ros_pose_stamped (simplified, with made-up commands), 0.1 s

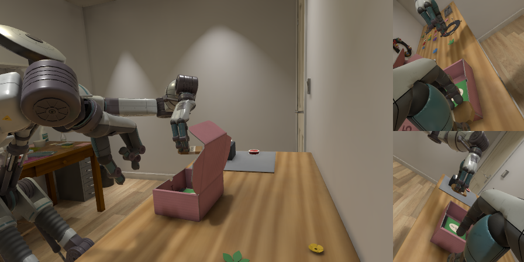R 688 -249 180, 5 26 -96, 13 96 26, 21, tips 21 29 154, 23 87 155, 9 55 93. L 693 108 156, 10 2 -99, -14 99 0, 36, tips 22 -29 153, 29 -85 154, 5 -85 156. Base. Camera 1033 -727 351, -32 93 -16, 95 32 -6
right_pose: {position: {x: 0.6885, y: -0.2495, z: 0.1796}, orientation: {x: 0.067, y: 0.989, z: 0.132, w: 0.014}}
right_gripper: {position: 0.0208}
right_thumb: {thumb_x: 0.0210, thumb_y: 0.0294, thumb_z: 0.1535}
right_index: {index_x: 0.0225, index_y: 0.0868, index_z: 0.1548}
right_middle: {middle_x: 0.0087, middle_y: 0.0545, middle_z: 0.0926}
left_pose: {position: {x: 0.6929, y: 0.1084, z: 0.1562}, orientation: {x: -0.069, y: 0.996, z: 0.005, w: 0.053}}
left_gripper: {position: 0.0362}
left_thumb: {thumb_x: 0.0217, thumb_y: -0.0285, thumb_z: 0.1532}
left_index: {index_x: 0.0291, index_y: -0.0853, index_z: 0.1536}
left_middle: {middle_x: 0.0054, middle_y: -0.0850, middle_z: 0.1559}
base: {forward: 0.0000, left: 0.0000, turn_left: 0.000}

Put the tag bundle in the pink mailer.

right_pose: {position: {x: 0.6884, y: -0.2495, z: 0.1794}, orientation: {x: 0.067, y: 0.989, z: 0.132, w: 0.015}}
right_gripper: {position: 0.0210}
right_thumb: {thumb_x: 0.0212, thumb_y: 0.0294, thumb_z: 0.1535}
right_index: {index_x: 0.0225, index_y: 0.0866, index_z: 0.1548}
right_middle: {middle_x: 0.0086, middle_y: 0.0546, middle_z: 0.0929}
left_pose: {position: {x: 0.6857, y: 0.0563, z: 0.1574}, orientation: {x: -0.042, y: 0.998, z: 0.001, w: 0.054}}
left_gripper: {position: 0.0211}
left_thumb: {thumb_x: 0.0197, thumb_y: -0.0375, thumb_z: 0.1512}
left_middle: {middle_x: 0.0063, middle_y: -0.0740, middle_z: 0.1519}
base: {forward: -0.0001, left: -0.0001, turn_left: 0.000}
